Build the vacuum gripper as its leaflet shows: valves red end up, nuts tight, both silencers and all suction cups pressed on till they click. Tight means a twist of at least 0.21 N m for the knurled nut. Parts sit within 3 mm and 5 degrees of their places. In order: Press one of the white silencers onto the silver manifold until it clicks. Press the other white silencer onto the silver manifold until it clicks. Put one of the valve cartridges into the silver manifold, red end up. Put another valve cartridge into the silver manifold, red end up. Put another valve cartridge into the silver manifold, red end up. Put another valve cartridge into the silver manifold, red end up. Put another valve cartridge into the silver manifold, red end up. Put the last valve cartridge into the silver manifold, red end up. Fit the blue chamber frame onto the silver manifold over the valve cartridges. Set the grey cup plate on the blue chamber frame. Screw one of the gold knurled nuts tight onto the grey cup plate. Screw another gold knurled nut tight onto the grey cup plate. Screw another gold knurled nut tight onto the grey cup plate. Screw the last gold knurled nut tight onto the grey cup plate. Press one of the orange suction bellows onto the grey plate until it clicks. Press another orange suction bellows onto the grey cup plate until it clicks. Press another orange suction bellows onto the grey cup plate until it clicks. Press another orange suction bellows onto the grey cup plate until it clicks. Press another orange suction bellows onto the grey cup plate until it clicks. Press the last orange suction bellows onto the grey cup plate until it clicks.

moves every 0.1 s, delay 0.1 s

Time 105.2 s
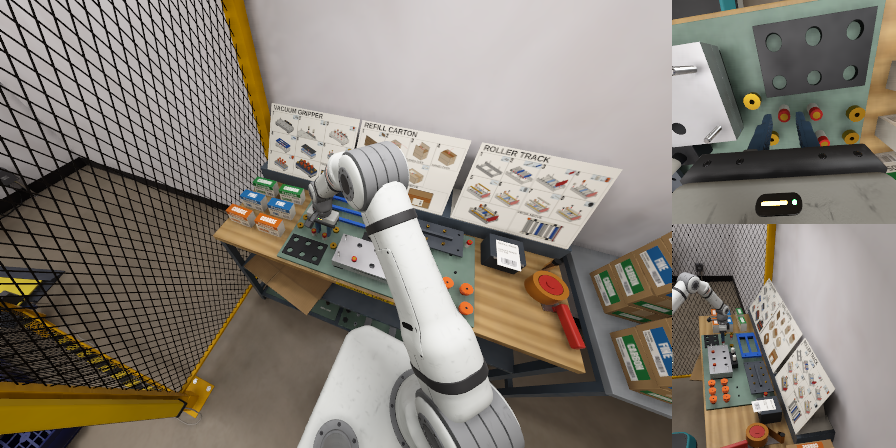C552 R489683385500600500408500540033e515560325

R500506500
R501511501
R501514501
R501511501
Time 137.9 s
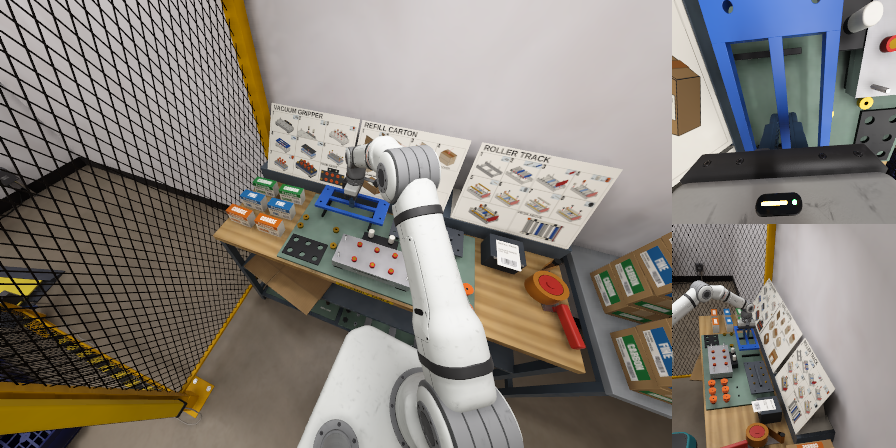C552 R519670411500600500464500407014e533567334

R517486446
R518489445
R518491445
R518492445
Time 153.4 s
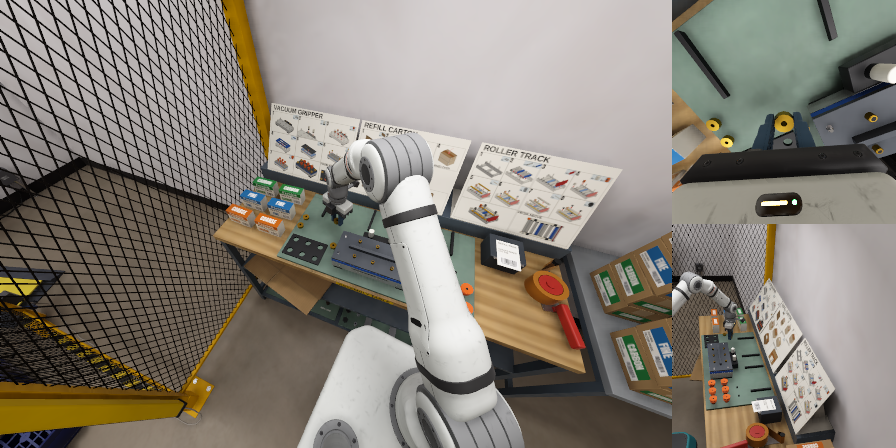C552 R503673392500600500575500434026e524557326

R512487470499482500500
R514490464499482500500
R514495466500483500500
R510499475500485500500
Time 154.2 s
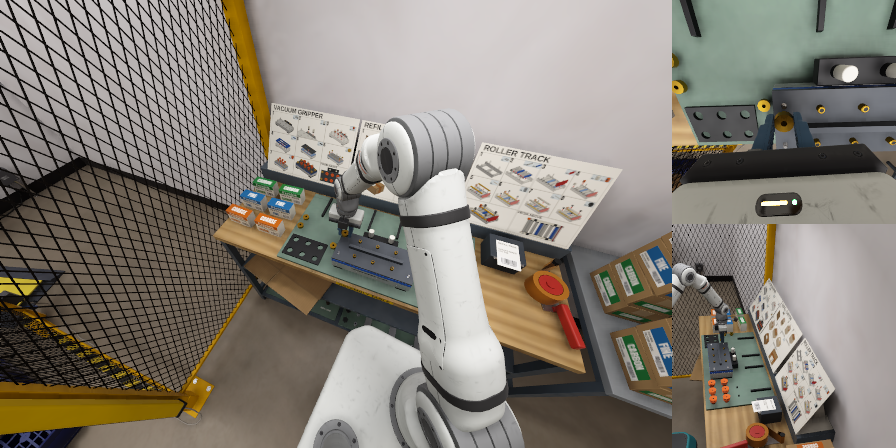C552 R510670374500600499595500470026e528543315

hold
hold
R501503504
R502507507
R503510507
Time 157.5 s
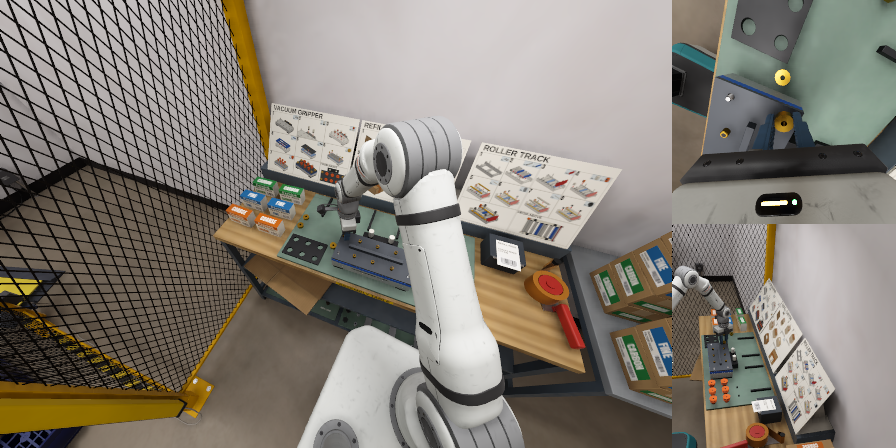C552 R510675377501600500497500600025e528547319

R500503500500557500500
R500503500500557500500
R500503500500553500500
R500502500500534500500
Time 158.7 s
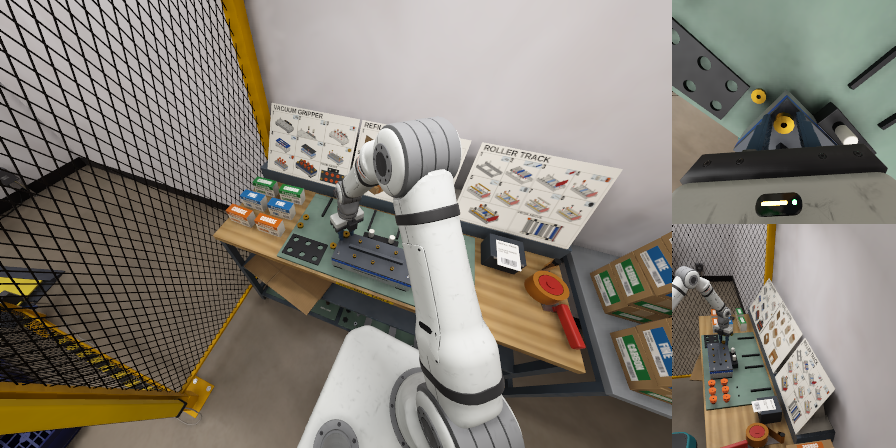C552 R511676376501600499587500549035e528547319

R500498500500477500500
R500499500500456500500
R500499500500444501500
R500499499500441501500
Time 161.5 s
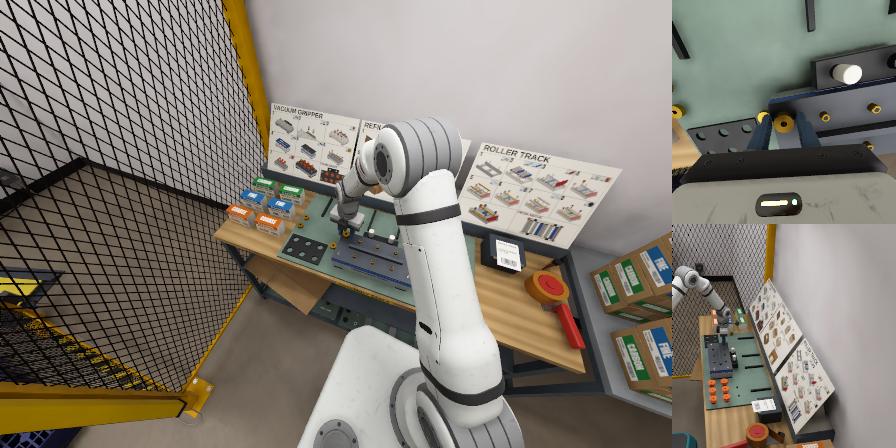C552 R511675376501600500593499462035e528547319

hold
hold
R500500499500500500465
hold
hold
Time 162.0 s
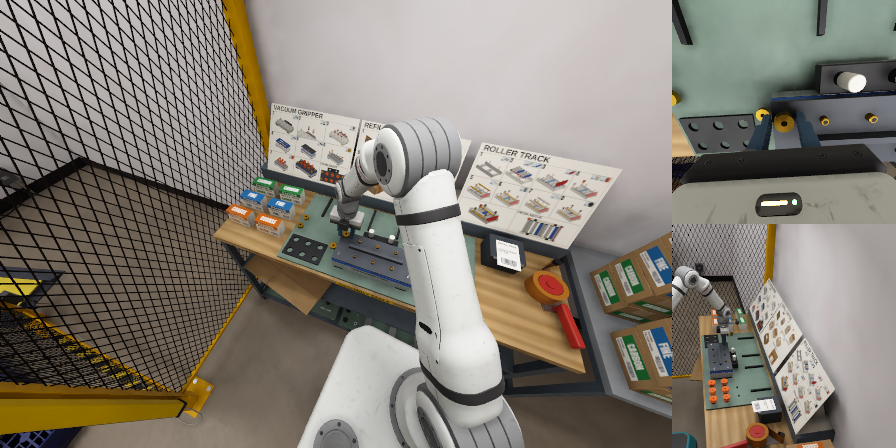C552 R511675376501600499594499467032e528547319

hold
R500499500500513500500
R500499500500535500500
R500499500501552500500
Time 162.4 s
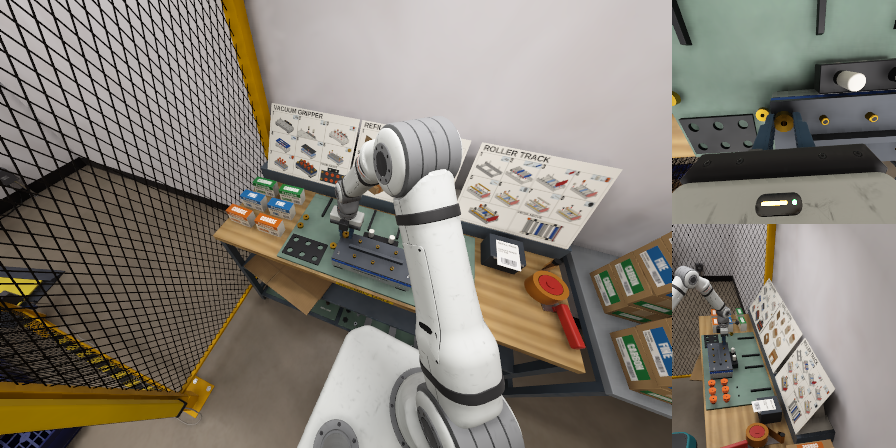C552 R511675376501600499592499462025e528547319

R500499500500558500500
R500499500500559500500
R500499500500559500500
R500499500500559500500
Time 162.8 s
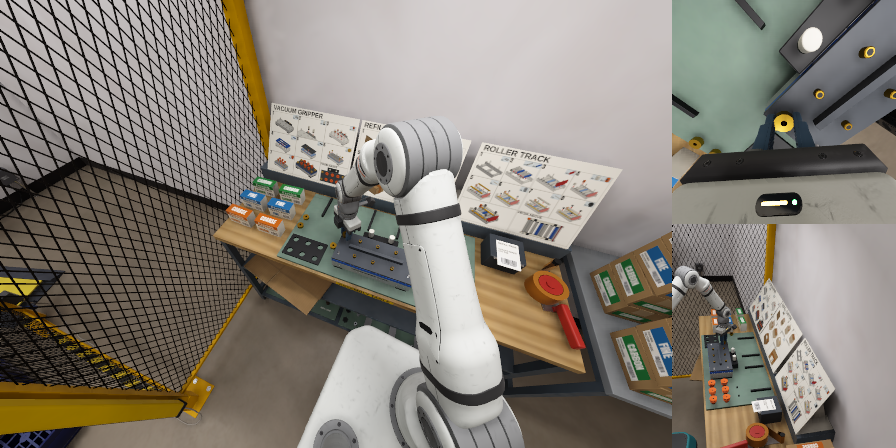C552 R511675376500600499539499408025e528547319

R501499500500559499500
R501499500500559499500
R501499500500559500500
R500499499500559500500
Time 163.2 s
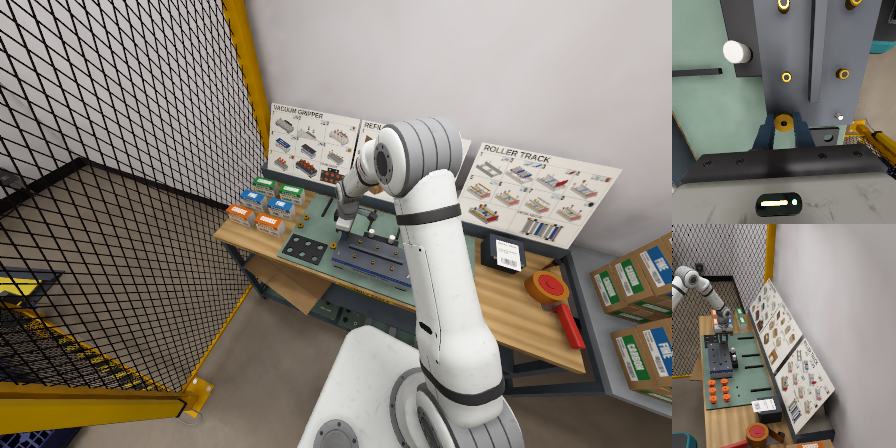C552 R511675376500600500458500409025e528547319

R500499499500559499500
R500499499499559499500
R500499499499559500500
R500499499499559500500
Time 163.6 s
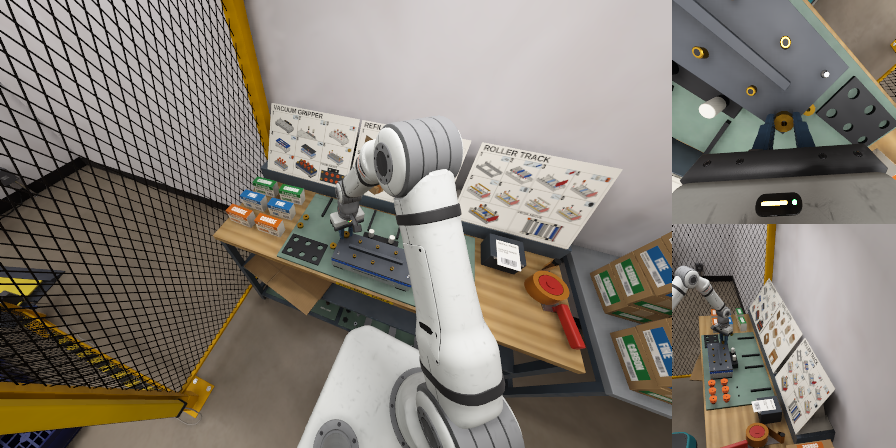C552 R511675376500600500405500470025e528547319

R500499499500560500500
R500499499500560500500
R500499499499559500500
R500499499499559500500
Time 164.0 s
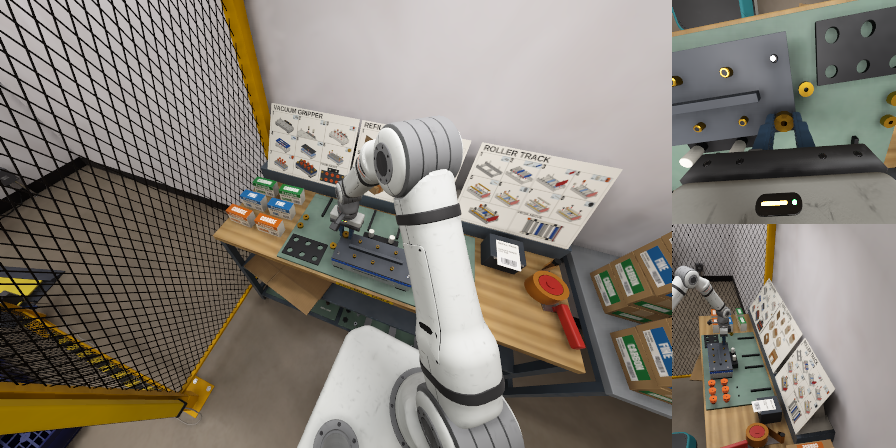C552 R511675376500600500414500551025e528547319

R500499499500559500500
R500499499500559500500
R500499499499559500500
R499499500499559500500
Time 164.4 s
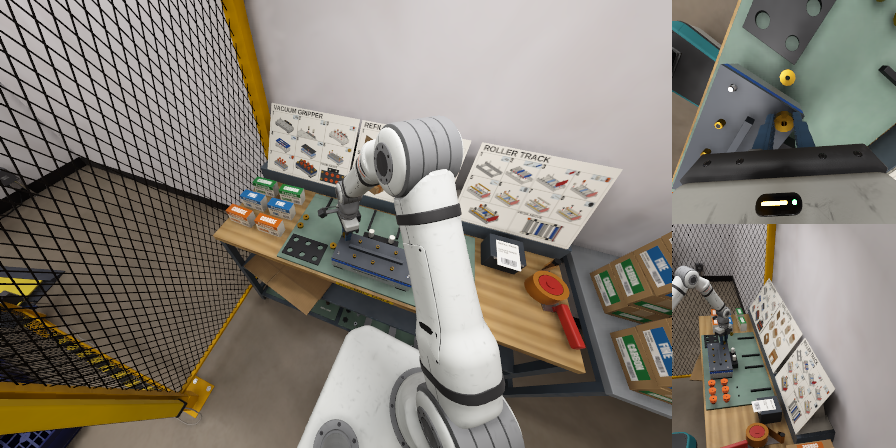C552 R511675376500600500480500598025e528547319

R499499500500559500500
R499499500500560500500
R500499500499560500500
R500499500499547500500
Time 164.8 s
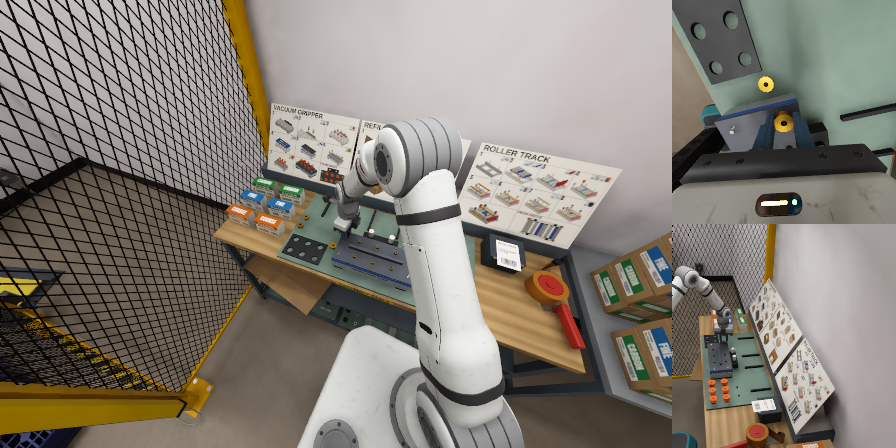C552 R511675376500600500560500580025e528547319

R500499500500524500500
R500499500500507500500
hold
hold
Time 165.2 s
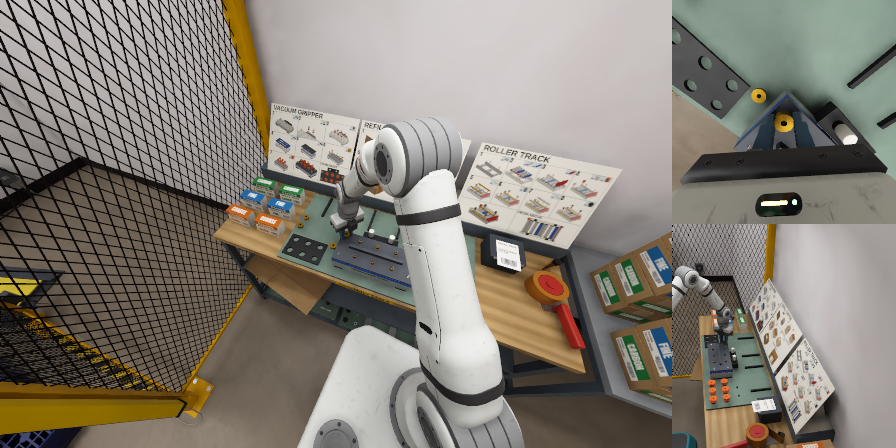C552 R511675376501600500587500549025e528547319

R500499500500500500515
R500499500500500500510
hold
hold
R500500500500487500500
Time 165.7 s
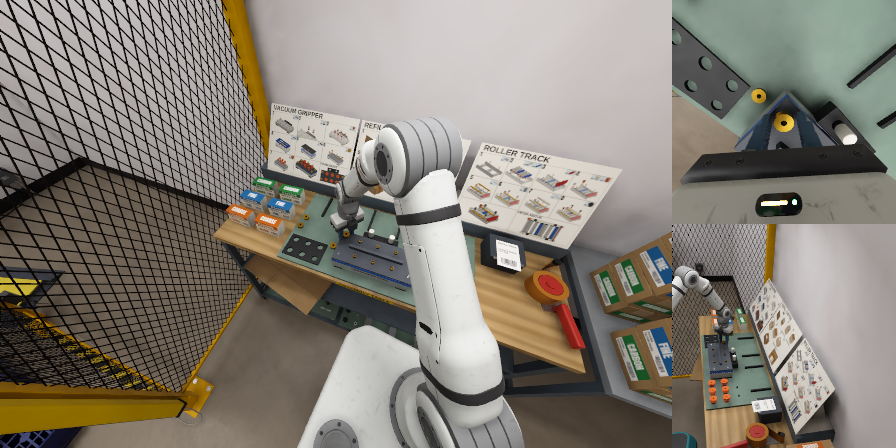C552 R511675376501600500588500548035e528547319

R500501500500465500500
R500501500500448500500
R500500500500442500500
R500499500500441500500
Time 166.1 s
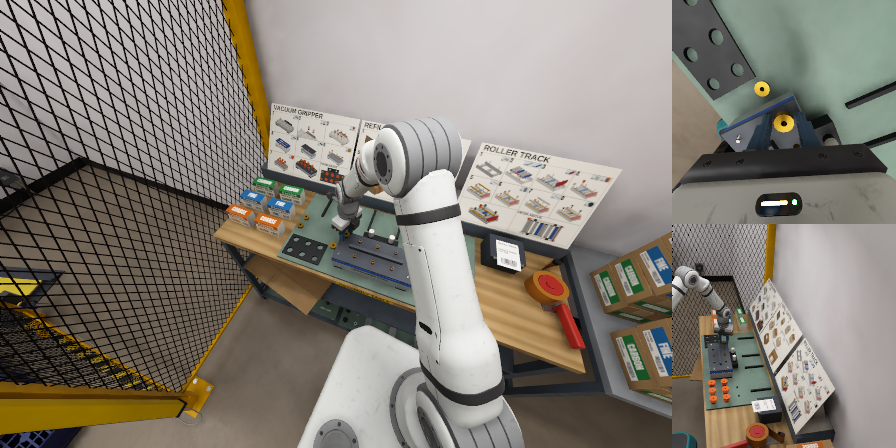C552 R511675376501600500561500580035e528547319

R500499500500441500500
R500500500500441500500
R500500500500441500500
R500500499499441500500
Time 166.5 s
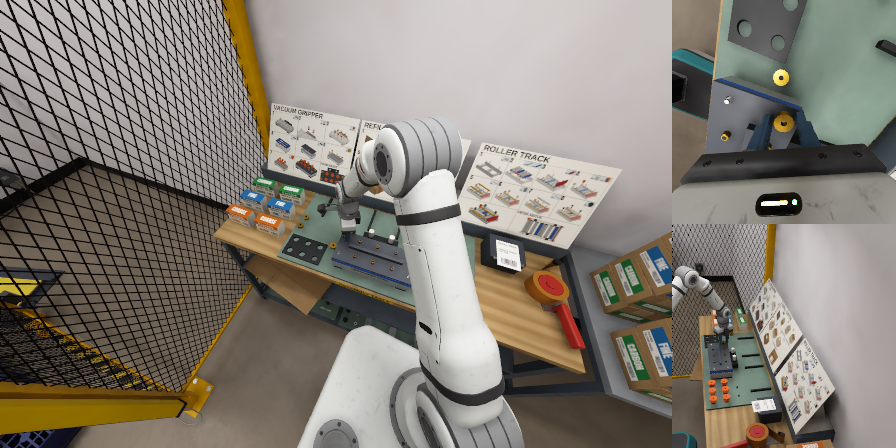C552 R511675376501600500482500598035e528547319

R500500499499441500500
R500500500500441500500
R500500500500441501500
R500499500500441501500
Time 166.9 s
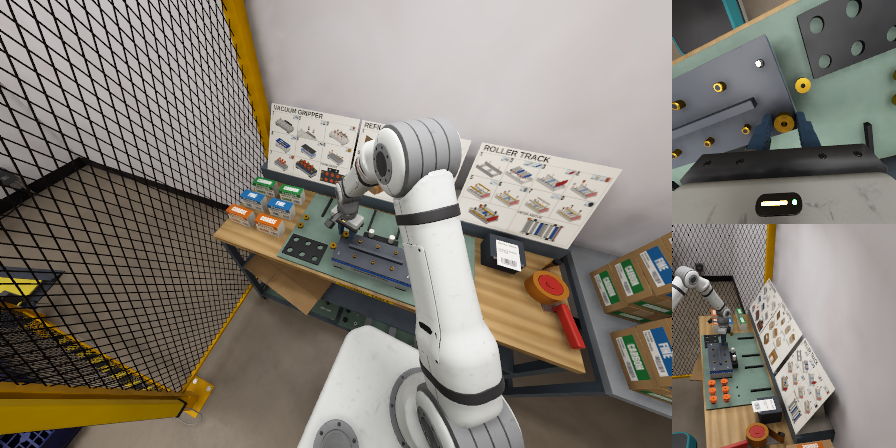C552 R511675376501600500415501552035e528547319

R500500500500441500500
R500500500500441500500
R500500500500441500500
R500499500500441500500
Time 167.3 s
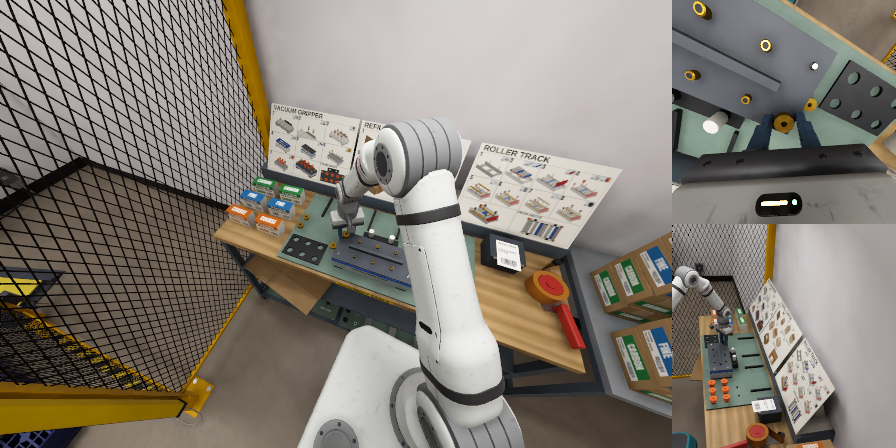C552 R511675376500600499404500472035e528547319

R500499500500441500500
R500500500500441500500
R500500500500441500500
R500500500500441500500
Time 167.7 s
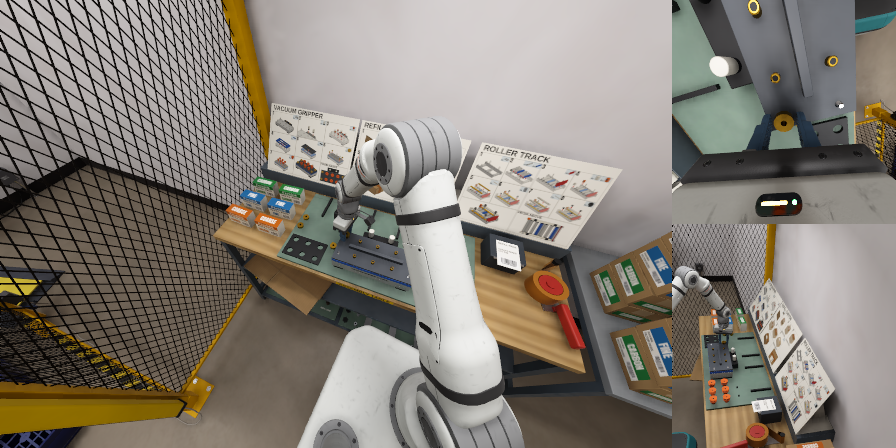C552 R511675376501600499457500410035e528547319

R500500499500441501500
R500500500500441501500
R500500500500441500500
R500499500501440500500
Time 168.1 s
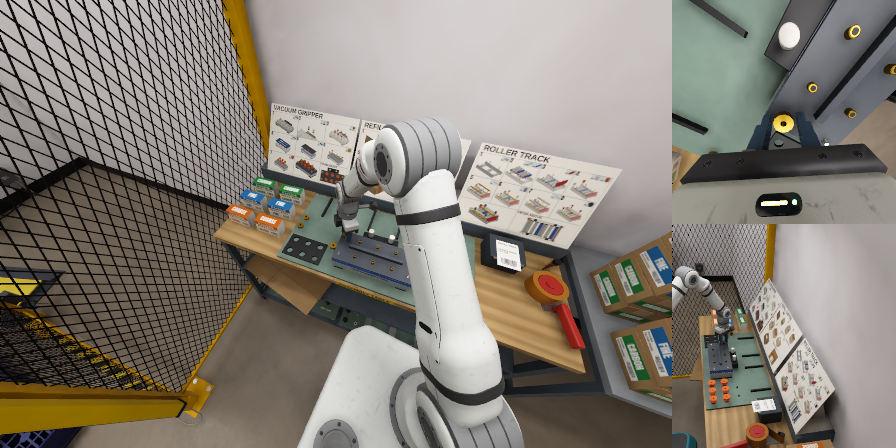C552 R511675376500600499538499407035e528547319

R500500499500441500500
R500499500500454500500
R500500500500476500500
hold
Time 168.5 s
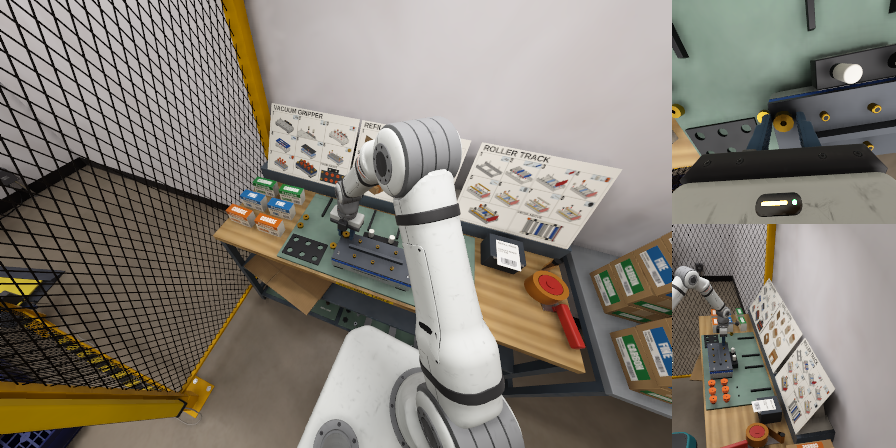C552 R511675376501600499592499461035e528547319

R500500500500499501500
hold
R500500500500500500500
R500500500500500500465
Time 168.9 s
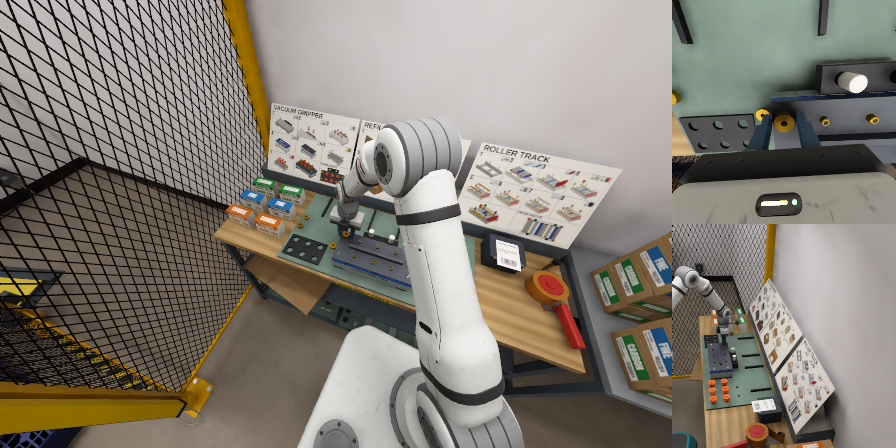C552 R511675376500600499595500467035e528547319

hold
hold
hold
hold
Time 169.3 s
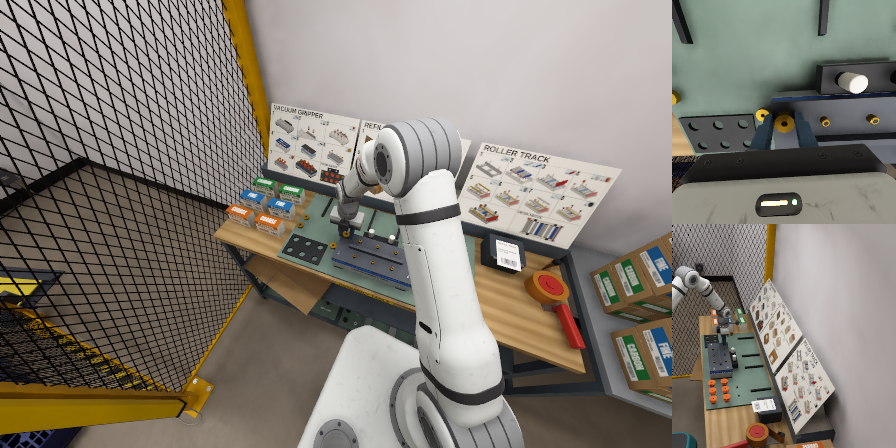C552 R511675376500600499595500468027e528547319

R500499500
R500499500500513500500
R500499500500535500500
R500499500500552499500
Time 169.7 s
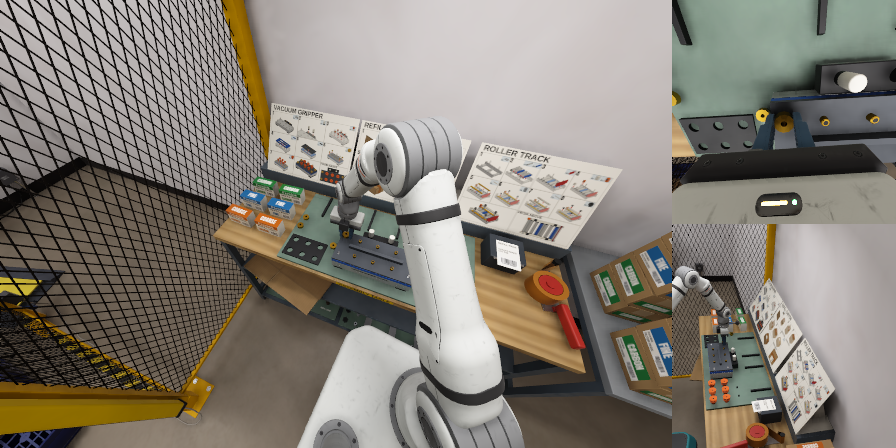C552 R511675376500600499592500462025e528547319

R500499500500558499500
R500499500500559499500
R500499500500559499500
R500499500500559499500
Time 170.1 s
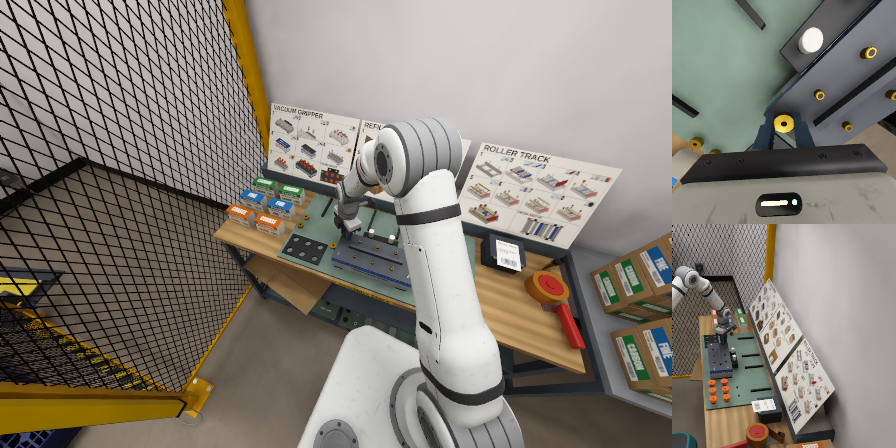C552 R511675376500600500539500408025e528547319

R500499500499559499500
R500499500499559500500
R500499500499559500500
R500499500499560500500
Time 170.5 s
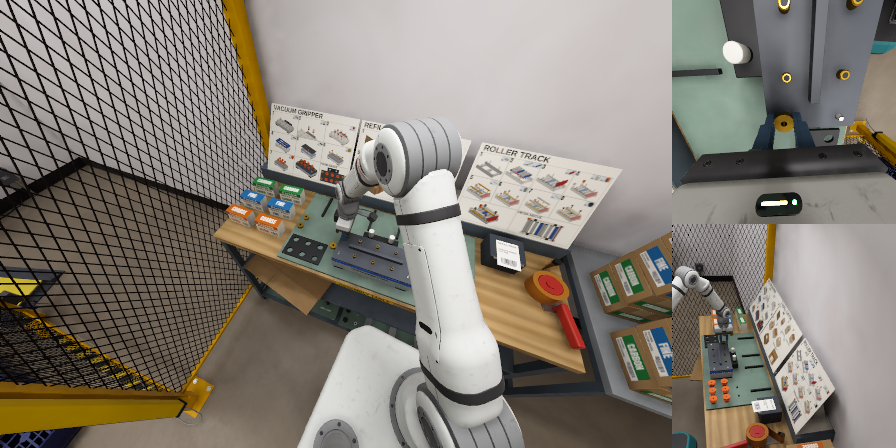C552 R511675376500600500458500409025e528547319

R500499500499560500500
R500499500499559500500
R500499500499559500500
R500499500499559500500
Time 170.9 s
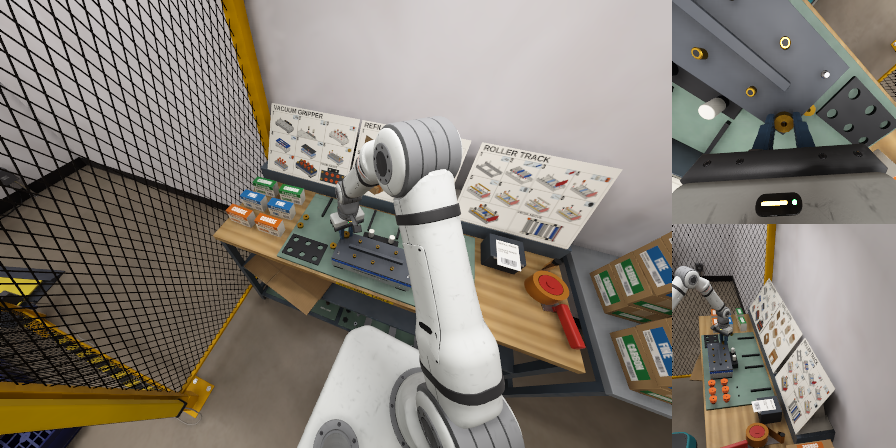C552 R511676376500600500405500470025e528547319

R500499500500559500500
R500499500500559500500
R500499500500559500500
R500499500500559500500
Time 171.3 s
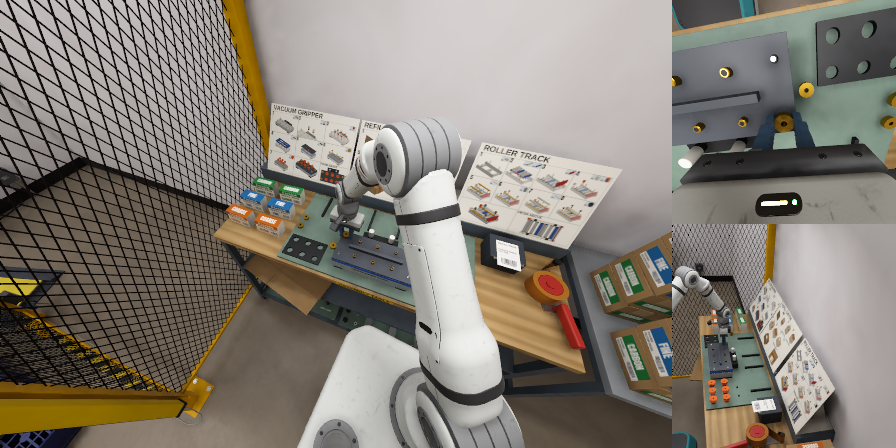C552 R511676376500600500414501551025e528547319

R500499500500560500500
R500499500500560500500
R500499500500559500500
R500499500500559500500
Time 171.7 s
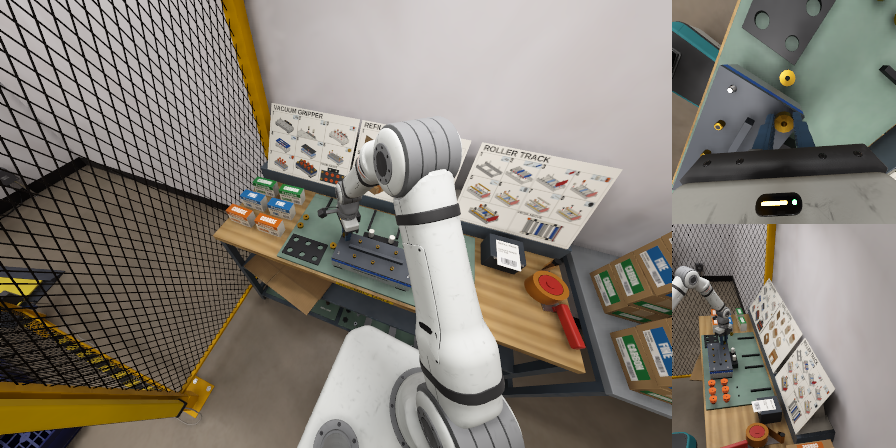C552 R511676376500600500481500598025e528547319

R500499500500559500500
R500499500500559500500
R500499500500559500500
R500499500500547500500
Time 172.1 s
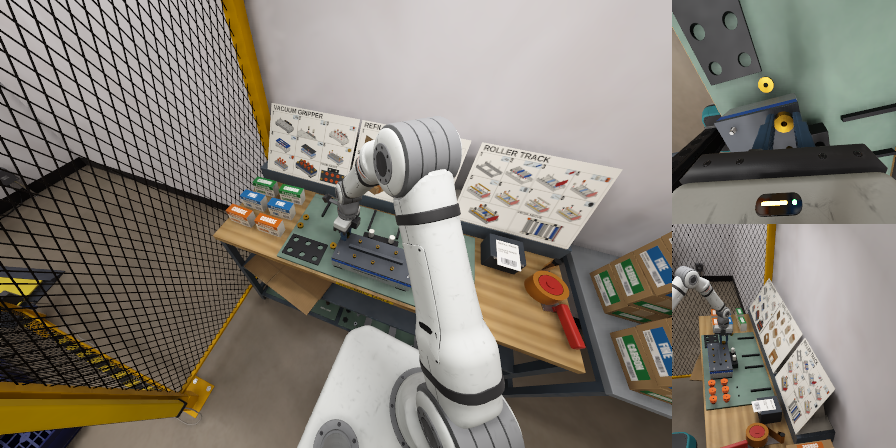C552 R511676376501600500560500580025e528547319

R500499500500525500500
hold
hold
hold
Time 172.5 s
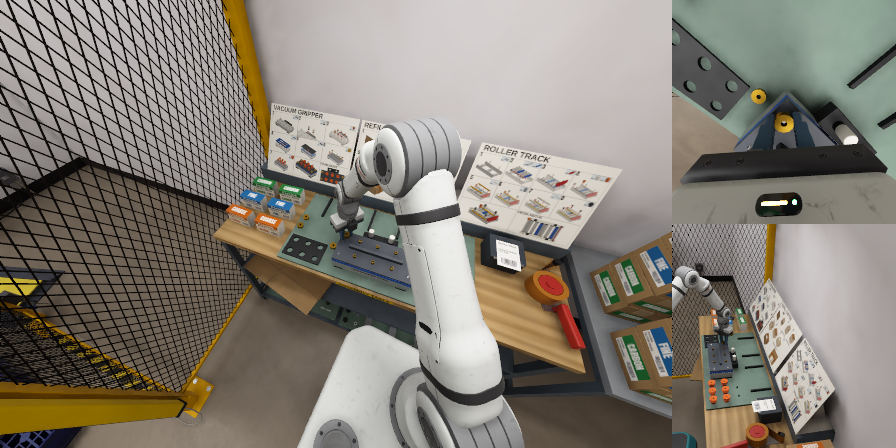C552 R511676376501600500588500548025e528547319

hold
hold
hold
R500498500
hold
hold
R500498500500500500514
R500498500500500500510
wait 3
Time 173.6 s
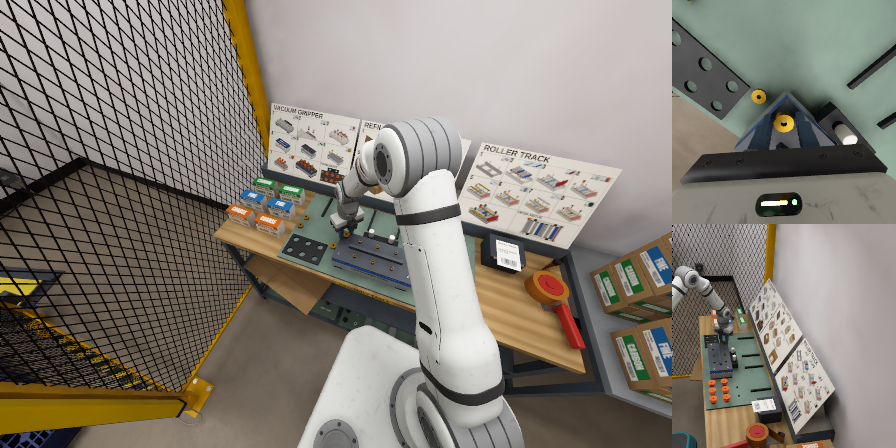C552 R511675376500600500588500548035e528547319

hold
R500500499499488500500
R500500499500467500500
R500501500500451500500
R500500500500446500500
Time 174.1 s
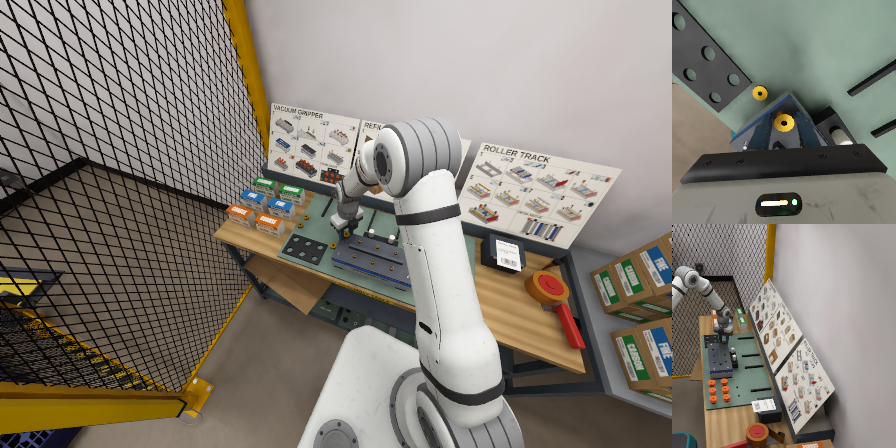C552 R511675376501600500576500565035e528547319

R500500500500445500500
R500500500500444501500
R500500500500444501500
R500500500500445500500
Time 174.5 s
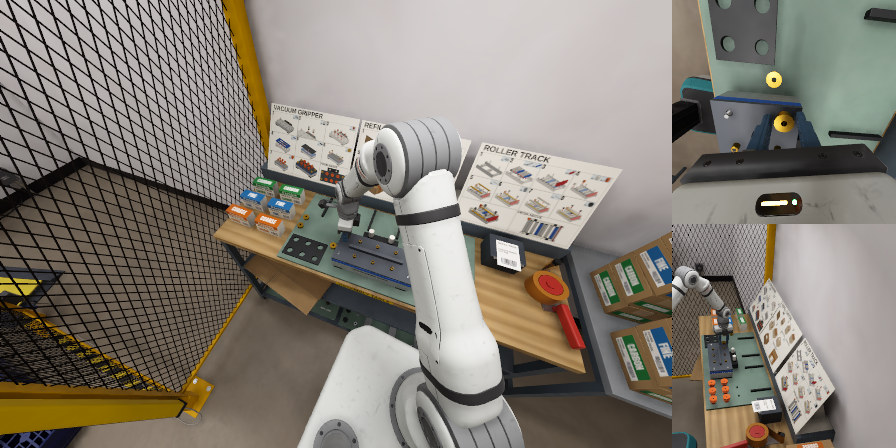C552 R511675376500600500509500600035e528547319

R500499500500445500500
R500499500500445500500
R500500500500445500500
R500500500500444500500
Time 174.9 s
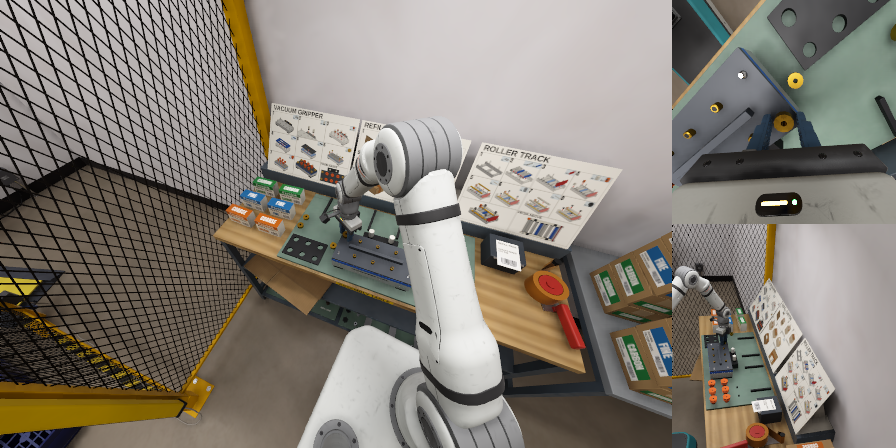C552 R511675376500600500436500577035e528547319

R500500500500444500500
R500499500500445500500
R500500500500445500500
R500500500500444500500
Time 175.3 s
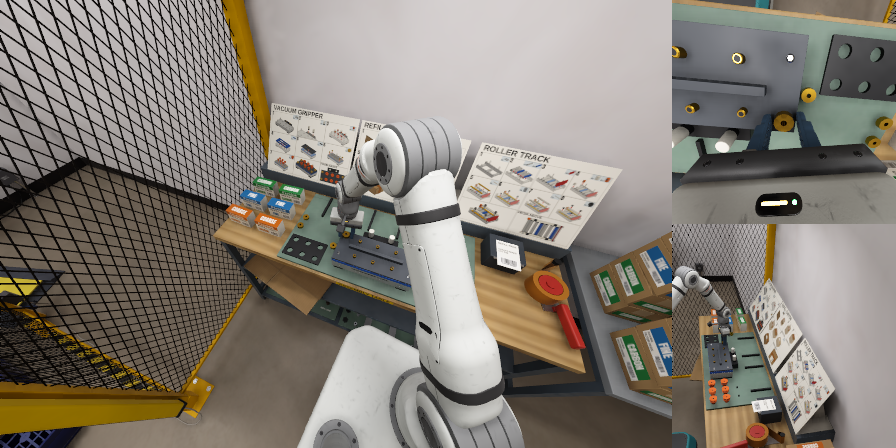C552 R511675376501600500400501509035e528547319

R500500500500444500500
R500500499500445500500
R500500499500445500500
R500499500500445500500
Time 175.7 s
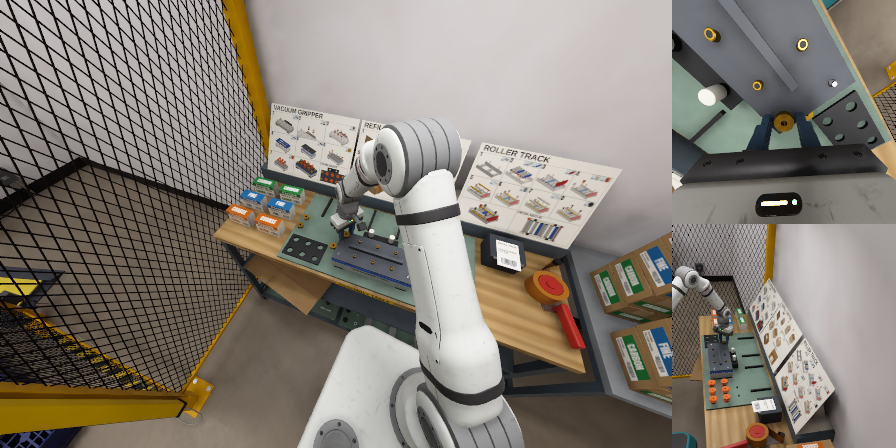C552 R511675376501600500423500436035e528547319

R500499500500456500500
R500500500500477500500
hold
hold
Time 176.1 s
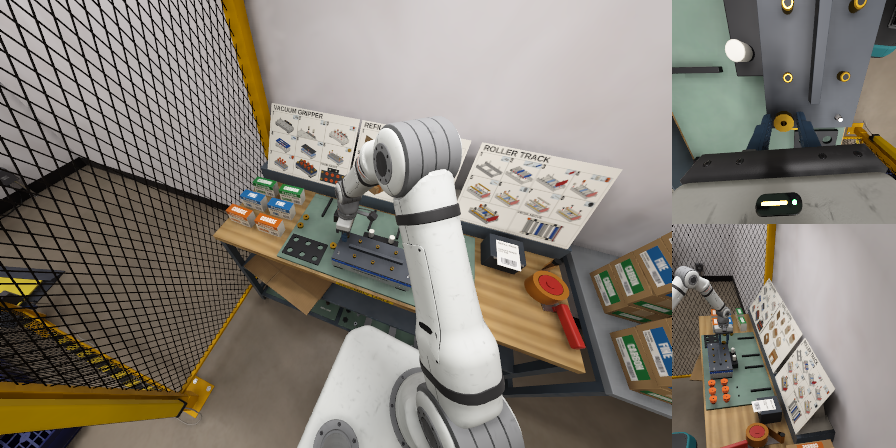C552 R511675376501600500471500404035e528547319

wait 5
R500500500500500500465
hold
hold
hold
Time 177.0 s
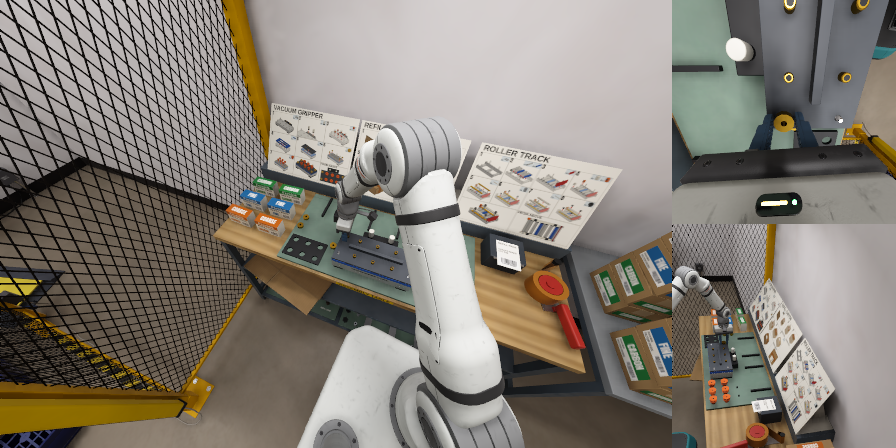C552 R511676376501600500472500404027e528547319

hold
hold
R500500500500512500500
R500500500500534500500
R500500500500551500500
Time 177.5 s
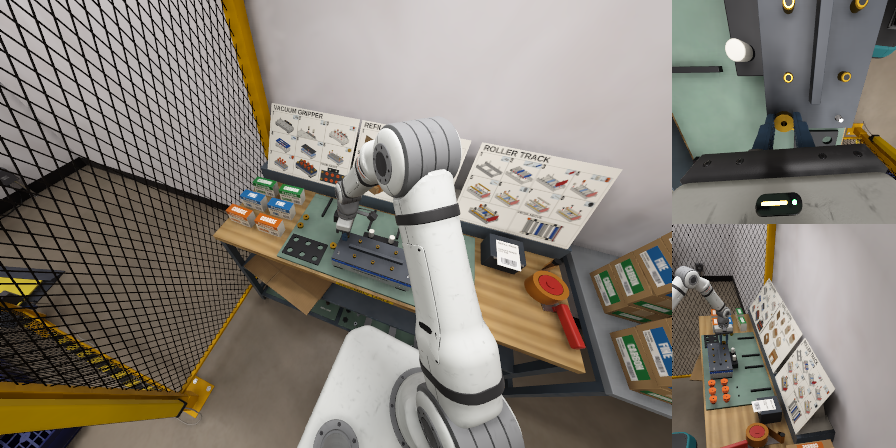C552 R511676376501600500467500406025e528547319

R500500499500557500500
R500500499500557500500
R500500499500557500500
R500500499500557500500
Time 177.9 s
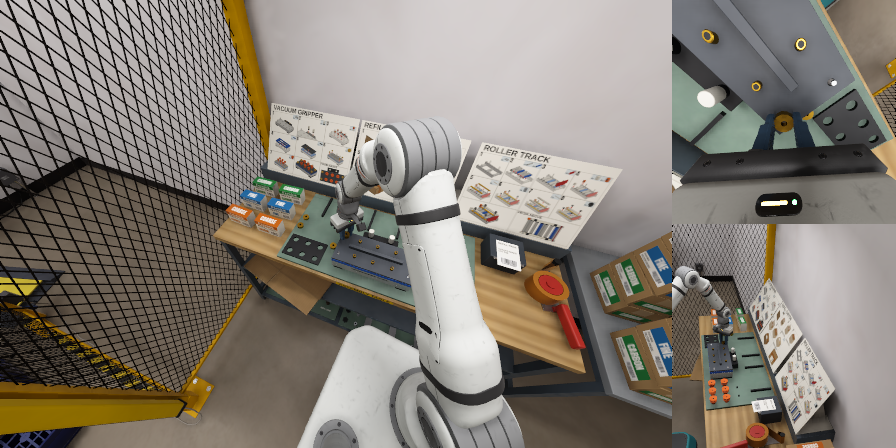C552 R511676376500600500411500454025e528547319

R500500499500558500500
R500500499500558500500
R500500499500558500500
R500500499500557500500
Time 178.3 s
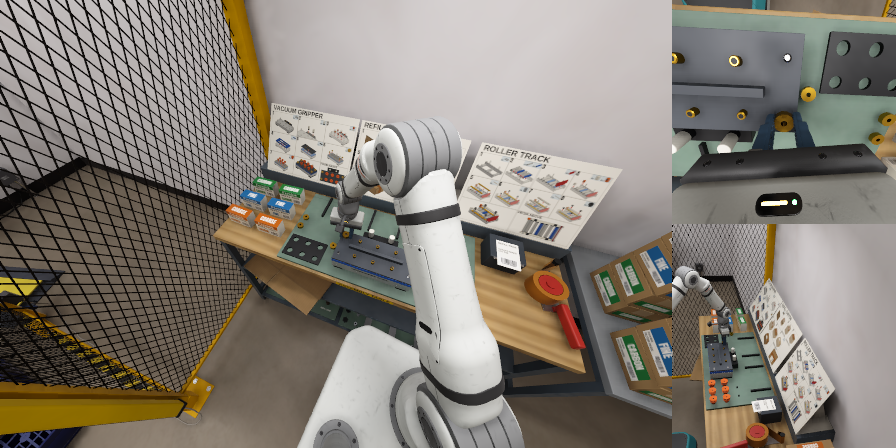C552 R511676376500600500406500533025e528547319

R500500499500557500500
R500500499499558500500
R500500499499558500500
R500500499499546500500
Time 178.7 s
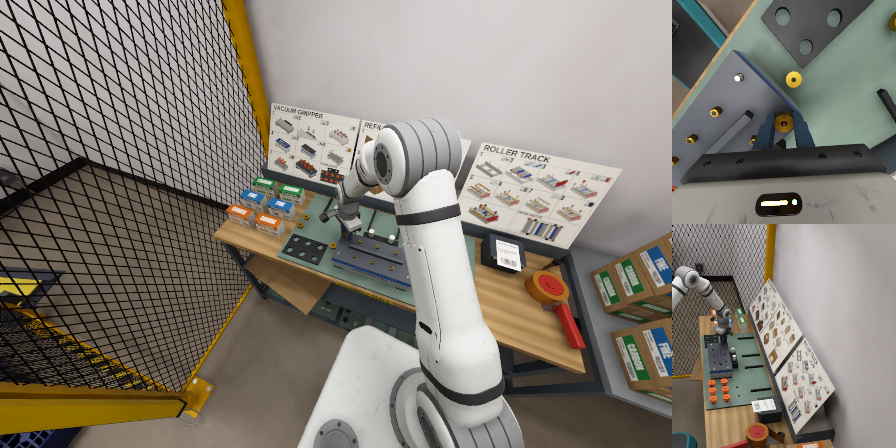C552 R511676376500600500459500591025e528547319

R500500500499525500500
hold
hold
R500500500500502500500
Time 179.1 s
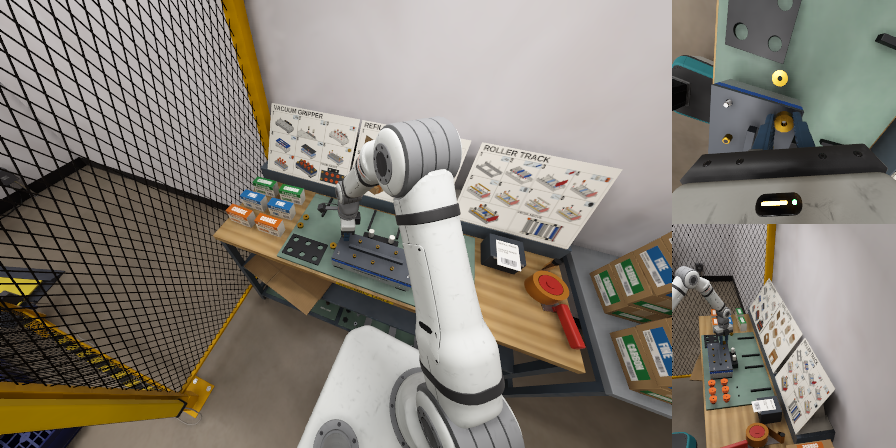C552 R511676376500600499497501600025e528547319

R500500500500502500516
hold
hold
hold
hold
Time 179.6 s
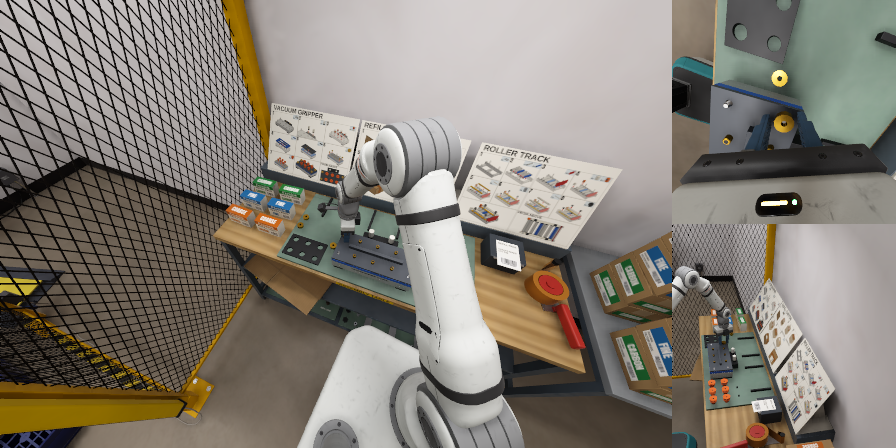C552 R511676376500600499499501600038e528547319

hold
R500495500
R499487499
R491479499
R479475497500501500500
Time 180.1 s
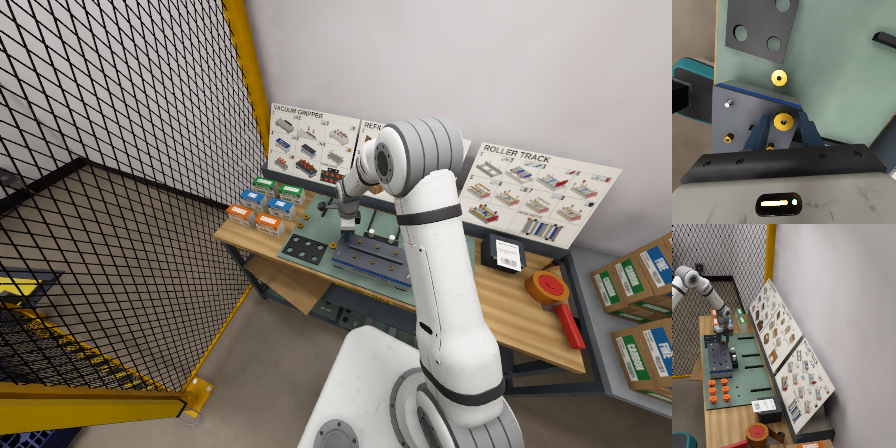C552 R511674376500600499499501600041e528546318

R471490497
R472517497500501500500
R480539498
R489544499500501500500
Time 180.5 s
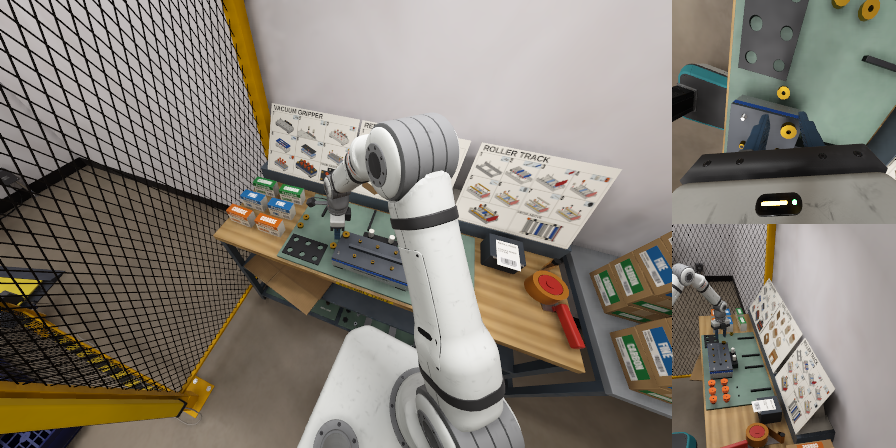C552 R501671376500600500500500600041e523545317

R496536499
R500525499
R501513500
R500505500
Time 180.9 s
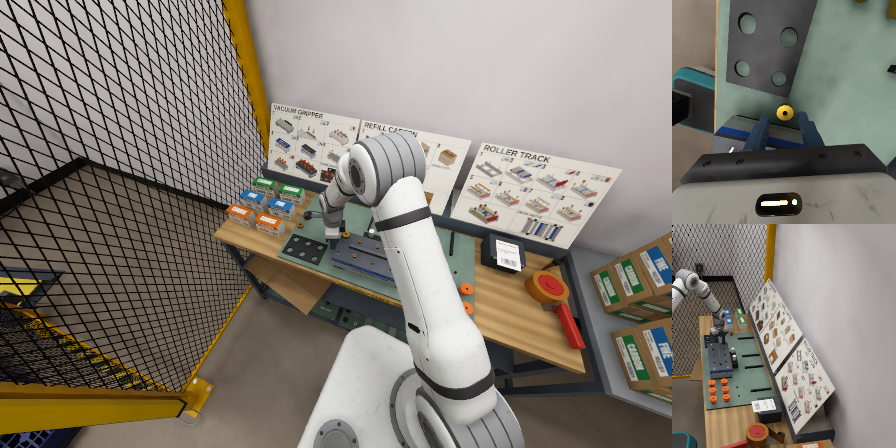C552 R498686375501600499501501600041e519554323

hold
hold
hold
R501506501
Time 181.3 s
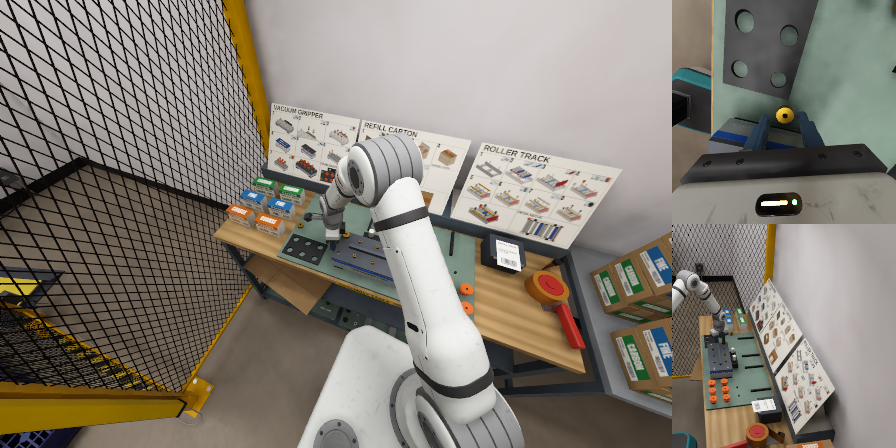C552 R498687375500600500501500600041e519555323

R501512501
R500516501
R500513501
R500508500
